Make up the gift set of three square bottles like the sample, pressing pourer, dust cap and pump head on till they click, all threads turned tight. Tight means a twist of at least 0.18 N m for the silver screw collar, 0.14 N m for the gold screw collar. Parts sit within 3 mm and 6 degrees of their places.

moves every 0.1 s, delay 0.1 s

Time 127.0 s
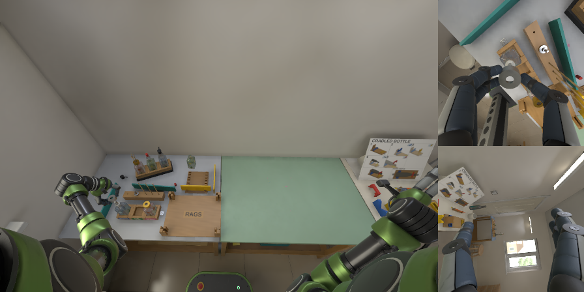C548 R659612317580496559497400498126t500425646i512574647m488574647e563656247 L360706346498600498566503575029t500523645i512478646m488477646e413645275

L501519496
L501519496
L501518498
L501518498
L501517499
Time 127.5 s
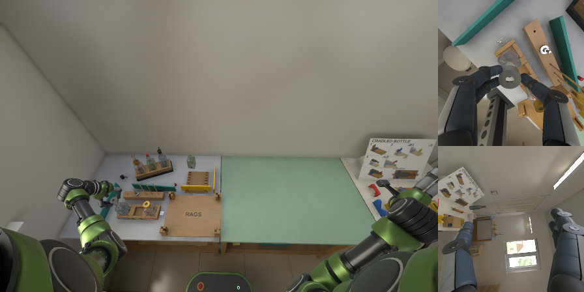C548 R659612317580496559497400498126t500425646i512574647m488574647e563656247 L360713345500600501566499575029t500523645i512478646m488477646e413646274

L501517499
L501517499
L500516499
L500511499
hold
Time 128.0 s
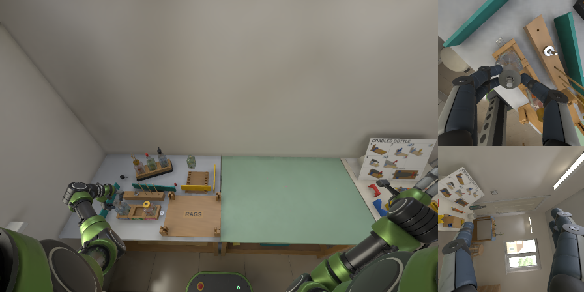C548 R659612317580496559497400498126t500425646i512574647m488574647e563656247 L360720345500600501566499575028t500523645i512478646m488477646e412645275

hold
hold
hold
L500504499501503500500
L501504498501516500500
